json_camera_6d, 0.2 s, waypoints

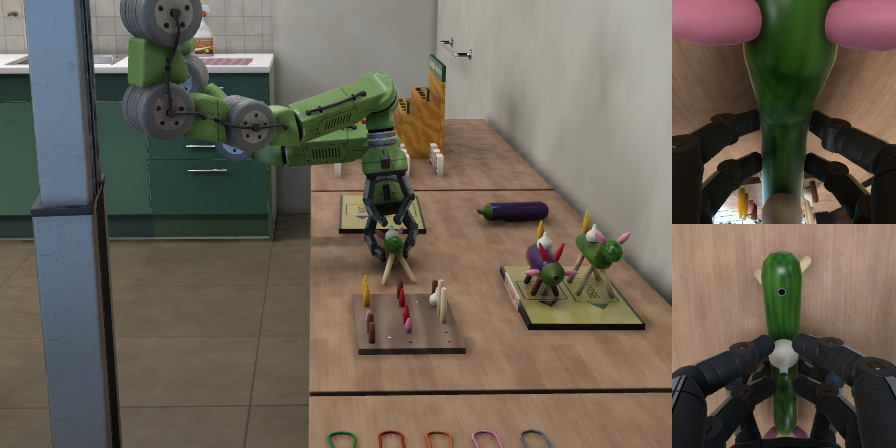R 111 -12 1979, 11 99 13, -99 11 1, 12, tips 18 -14 146, 18 14 147, -18 14 147, -18 -14 147. L 121 59 2023, 11 95 -30, 99 -12 -1, 28, tips 19 22 146, 18 -22 146, -18 -22 146, -18 22 146. Base. Camera 646, 0 -96 -27
{"right": {"position": [0.111, -0.012, 1.979], "rotation": [0.003, 0.128, -0.992, -0.994, 0.111, 0.012], "gripper": 0.012, "thumb": [0.018, -0.014, 0.146], "index": [0.018, 0.014, 0.147], "middle": [-0.018, 0.014, 0.147], "ring": [-0.018, -0.014, 0.147]}, "left": {"position": [0.121, 0.059, 2.023], "rotation": [0.044, 0.296, 0.954, 0.993, -0.117, -0.009], "gripper": 0.028, "thumb": [0.019, 0.022, 0.146], "index": [0.018, -0.022, 0.146], "middle": [-0.018, -0.022, 0.146], "ring": [-0.018, 0.022, 0.146]}, "base": [0.000, 0.000, 0.000]}

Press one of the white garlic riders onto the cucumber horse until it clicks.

{"right": {"position": [0.111, -0.012, 1.979], "rotation": [0.003, 0.129, -0.992, -0.994, 0.109, 0.011], "gripper": 0.013, "thumb": [0.018, -0.014, 0.147], "index": [0.018, 0.014, 0.147], "middle": [-0.018, 0.014, 0.147], "ring": [-0.018, -0.014, 0.147]}, "left": {"position": [0.120, 0.059, 2.024], "rotation": [0.033, 0.293, 0.955, 0.993, -0.114, 0.001], "gripper": 0.014, "thumb": [0.019, 0.000, 0.136], "index": [0.018, 0.010, 0.131], "middle": [-0.018, 0.010, 0.131], "ring": [-0.018, -0.010, 0.131]}, "base": [0.000, 0.000, 0.000]}
